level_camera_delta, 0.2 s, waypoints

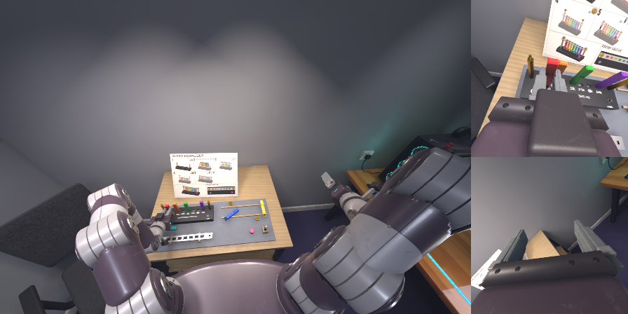R 410 523 388, 20 41 89, 84 40 -37, 94. L -367 804 409, -7 46 88, 100 -1 8, 17. Base. Camera 931, 0 70 72, 100 0 0

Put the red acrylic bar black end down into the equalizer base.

R501500500500500500500 L499506507500500500483 B500500500
